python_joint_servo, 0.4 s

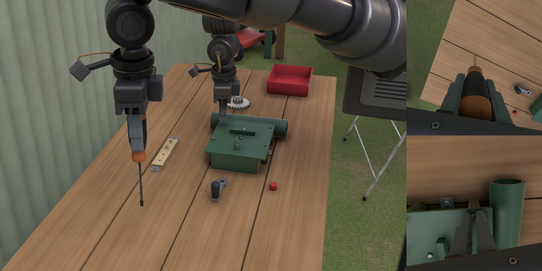R joints 95 16 -125 106 -56 -5 -16, 464 -146 65, 0 0 -100, 24 -97 0, 8. L joints 131 53 -127 117 -76 19 -14, 452 391 294, 0 0 -100, 30 -95 0, 29. Torso joints 804. Base. Camera 98 1060 721, 29 -82 -49, -94 -33 -1
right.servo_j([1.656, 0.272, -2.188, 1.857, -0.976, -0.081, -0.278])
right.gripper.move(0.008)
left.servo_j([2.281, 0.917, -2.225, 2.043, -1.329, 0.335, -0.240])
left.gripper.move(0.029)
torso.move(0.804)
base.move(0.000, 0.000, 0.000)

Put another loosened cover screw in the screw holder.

right.servo_j([1.662, 0.277, -2.188, 1.859, -0.977, -0.078, -1.204])
right.gripper.move(0.000)
left.servo_j([2.285, 0.916, -2.224, 2.043, -1.332, 0.340, -0.241])
left.gripper.move(0.000)
torso.move(0.801)
